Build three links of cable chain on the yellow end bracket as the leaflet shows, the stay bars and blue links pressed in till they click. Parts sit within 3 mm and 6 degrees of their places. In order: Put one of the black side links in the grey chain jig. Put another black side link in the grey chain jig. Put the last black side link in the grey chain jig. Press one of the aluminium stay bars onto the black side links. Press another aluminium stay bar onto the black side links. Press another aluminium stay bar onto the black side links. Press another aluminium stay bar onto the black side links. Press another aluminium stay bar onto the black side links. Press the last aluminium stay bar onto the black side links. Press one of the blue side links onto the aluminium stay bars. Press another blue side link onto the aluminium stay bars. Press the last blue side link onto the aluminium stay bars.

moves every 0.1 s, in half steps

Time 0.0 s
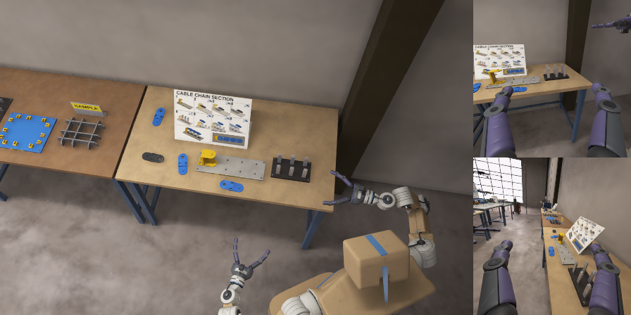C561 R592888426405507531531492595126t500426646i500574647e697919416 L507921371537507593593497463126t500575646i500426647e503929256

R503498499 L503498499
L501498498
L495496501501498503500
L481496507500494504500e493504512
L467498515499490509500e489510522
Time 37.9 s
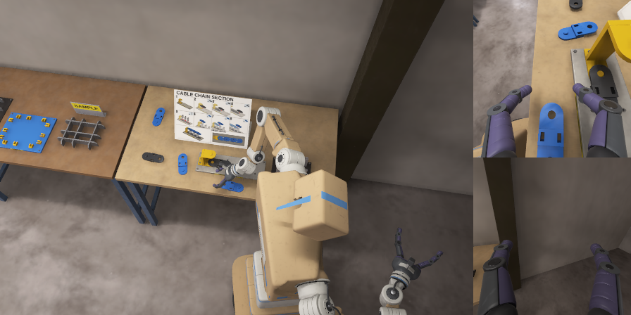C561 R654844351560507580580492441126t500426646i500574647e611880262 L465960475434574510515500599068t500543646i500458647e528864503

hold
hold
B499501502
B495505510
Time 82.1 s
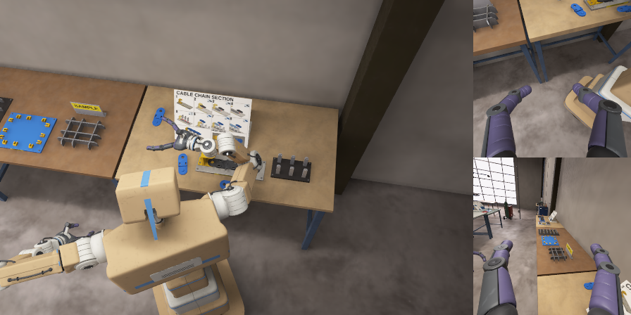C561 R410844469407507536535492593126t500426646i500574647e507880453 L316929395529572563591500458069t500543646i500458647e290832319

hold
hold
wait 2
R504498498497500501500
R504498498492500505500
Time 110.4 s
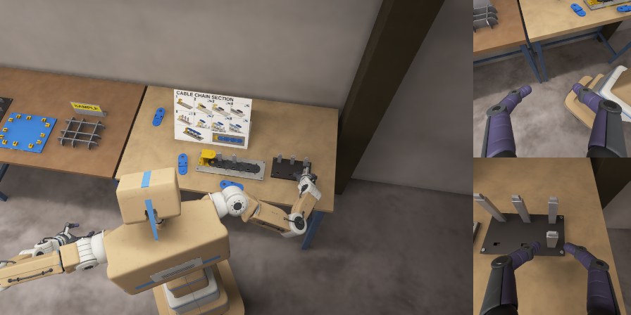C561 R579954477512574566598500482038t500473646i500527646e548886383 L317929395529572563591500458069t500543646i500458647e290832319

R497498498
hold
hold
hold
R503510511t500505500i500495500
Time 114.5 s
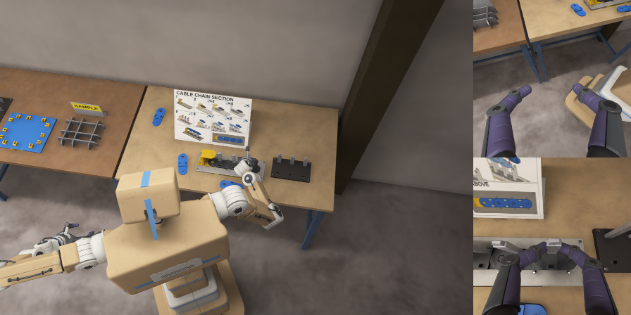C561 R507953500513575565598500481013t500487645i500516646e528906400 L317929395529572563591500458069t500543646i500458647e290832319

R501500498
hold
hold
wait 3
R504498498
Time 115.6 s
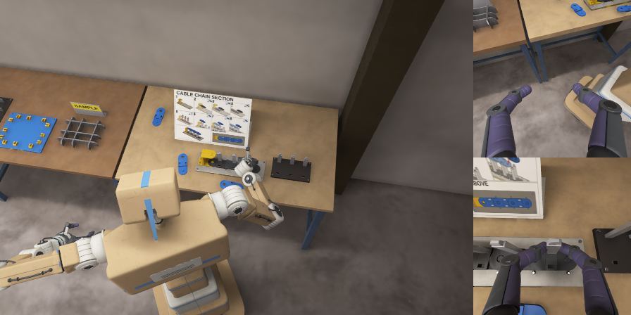C561 R507953500513575565598500481013t500487645i500516646e528906400 L317929395529572563591500458069t500543646i500458647e290832319

R500506500499504495500
R501508498
R503510499
R503512499
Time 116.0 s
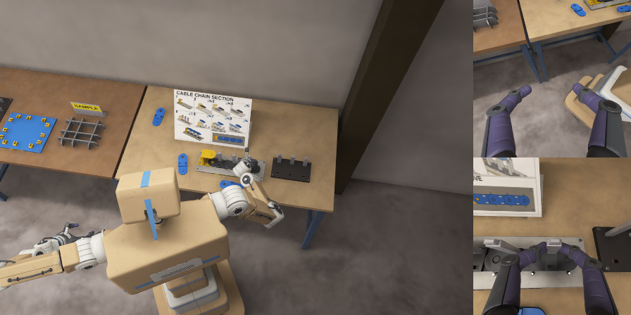C561 R507956500516575565598498479013t500487645i500516646e529905401 L317929395529572563591500458069t500543646i500458647e290832319

R501512498
R501516498
R502518497
hold
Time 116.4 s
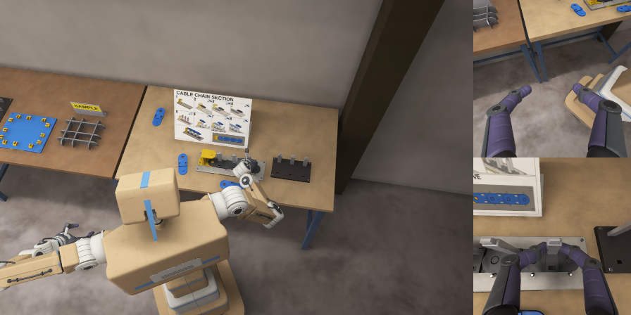C561 R507957500516574565598498479013t500487644i500516646e528905402 L316929395529572563591500458069t500543646i500458647e290832319

Rt500529483i500455469
R504514498
hold
Rt500523488i500464479
R502506497t500508497i500486495
R501498498500500500500t500499500i500501500
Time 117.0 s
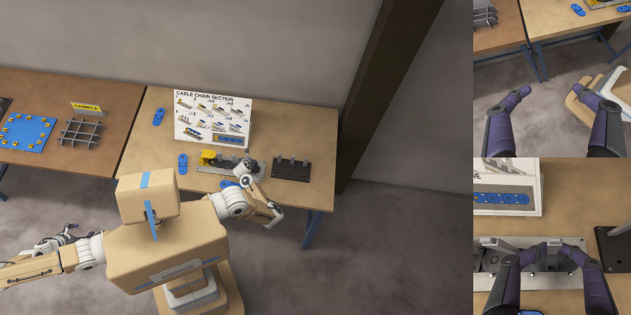C561 R507957500516574565598498479014t500487644i500517646e528905402 L316929395529572563591500458069t500543646i500458647e290832319

R503496499t500497500i500502500e507496504
Rt500495500i500504500
Rt500489500i500509500
Rt500488501i500509500
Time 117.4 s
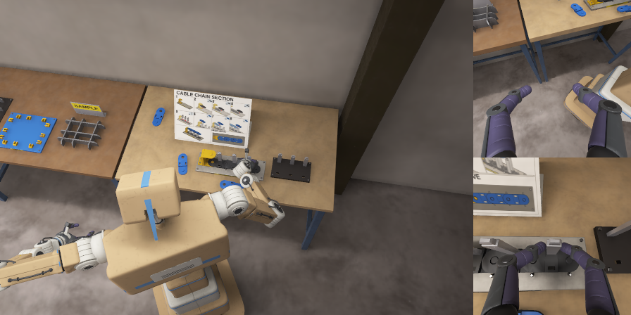C561 R507957500516574565598498479025t500480645i500521646e529905402 L317929395529572563591500458069t500543646i500458647e290832319

Rt500492501i500506500
R500496496
R498486487
R499474478
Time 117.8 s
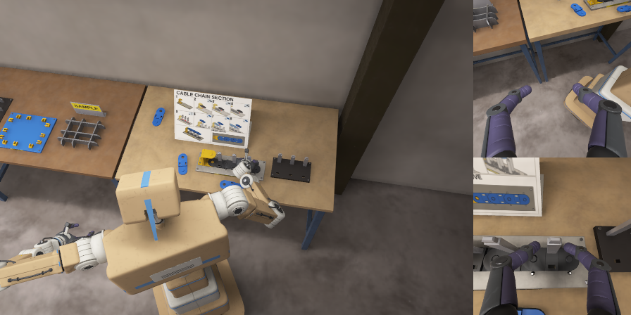C561 R507956499516574566598498479039t500472646i500527646e530905401 L317929395529572563591500458069t500543646i500458647e290832319

R507464469
R521462466
R545472471e511494458
R569484479500498500500e513492456
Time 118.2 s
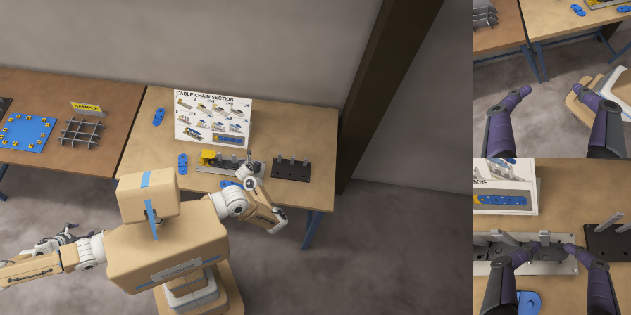C561 R511949493516574566598498479039t500472646i500527646e533903393 L317929395529572563591500458069t500543646i500458647e290832319

R589494484502498501500e519484460
R604500486501498503500e529476468
R609506494501498503500e533472480
R603512499e530472493
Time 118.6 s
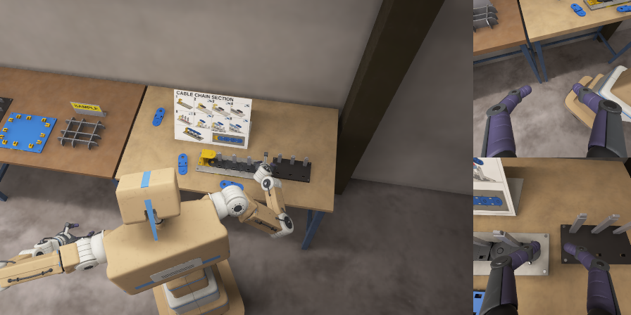C561 R532949490513574566598499481039t500472646i500527646e538899387 L317929395529572563591500458069t500543646i500458647e290832319

R584520511500498500500
R565530523
R539538533502498501500
R520540536
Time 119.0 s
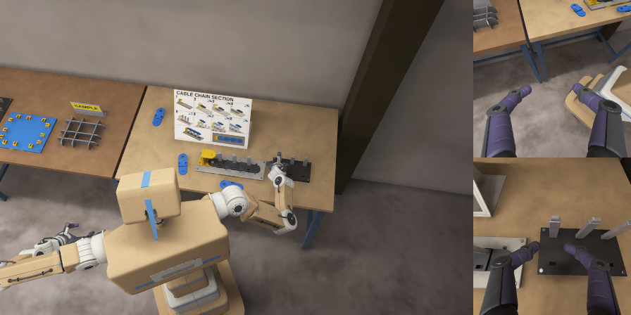C561 R546956495512573567598500483039t500472646i500527646e540897391 L317929395529572563591500458069t500543646i500458647e290832319

R510532530
R504522521
R501512510
R502502504
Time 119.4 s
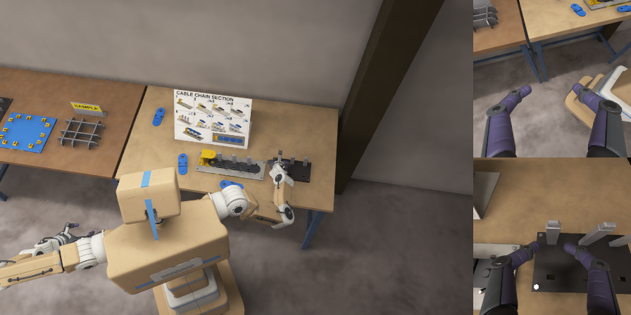C561 R548962500512573567598500483039t500472646i500527646e538898397 L317929396529572563591500458069t500543646i500458647e290832319

R500498500
hold
hold
hold
hold
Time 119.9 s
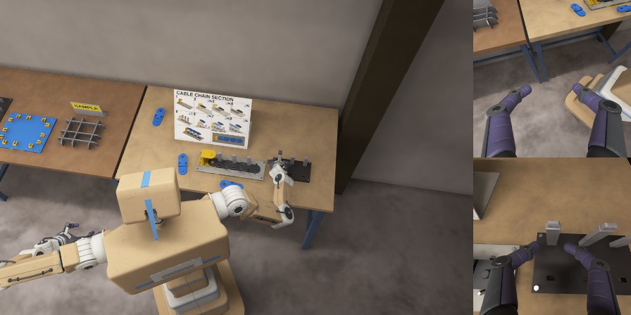C561 R548962500512573567598500483039t500472646i500527646e538898397 L317929395529572563591500458069t500543646i500458647e290832319

R503512511t500504500i500496500
R504524521
R504522521t500504500
R503514514t500504500i500496500
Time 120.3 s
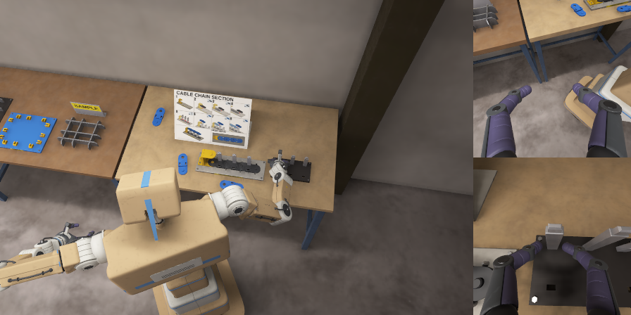C561 R548966504512573567599500483031t500476646i500524646e536900402 L317929396529572563591500458069t500543646i500458647e290832319

Rt500504500
Rt500504500i500496500
R501496498t500504500i500496500
Rt500504500
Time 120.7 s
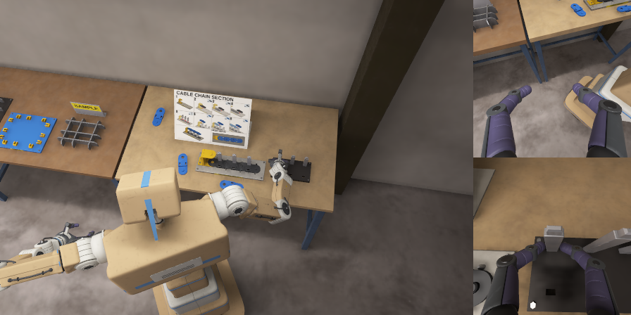C561 R548967505512573567598500483023t500481646i500520646e536900403 L317929395529572563591500458069t500543646i500458647e290832319

Rt500504500i500496500
Rt500504500i500496500
R501498498t500499500
Rt500511495i500483493
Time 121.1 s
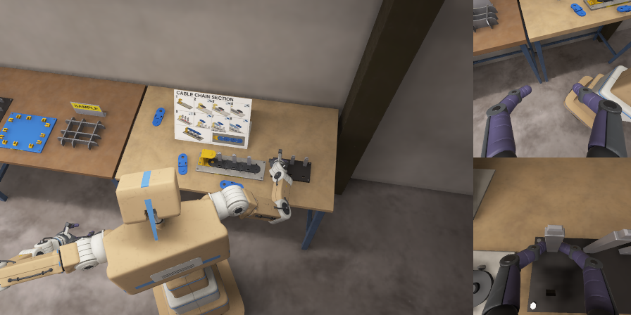C561 R548967505512573567598500483018t500484646i500518647e536900403 L317929395529572563591500458069t500543646i500458647e290832319

Rt500524488i500467482
Rt500533480i500457470
hold
Rt500531481i500457470
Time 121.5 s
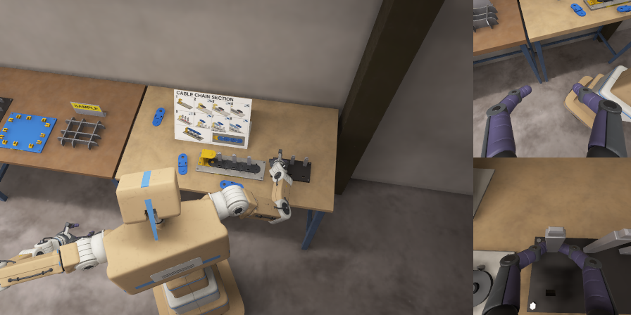C561 R548967505512573567598500483013t500486644i500516645e536900403 L317929395529572563591500458069t500543646i500458647e290832319

R501488498t500530482
R501472498i500456470
R496458491
R490452478e521486473
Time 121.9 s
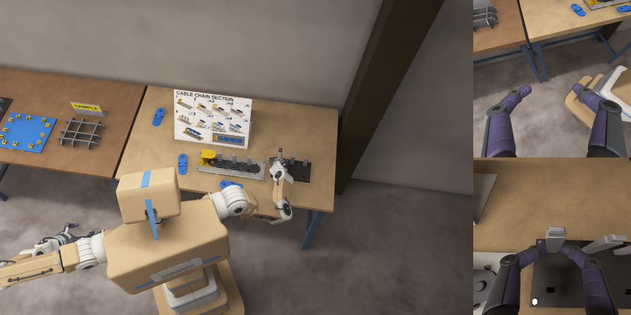C561 R548963505512573567598500483013t500486644i500516645e537899401 L317929395529572563591500458069t500543646i500458647e290832319

R478456463498500499500
R465468446497500501500
R445476444495500501500
R424484456492500502500
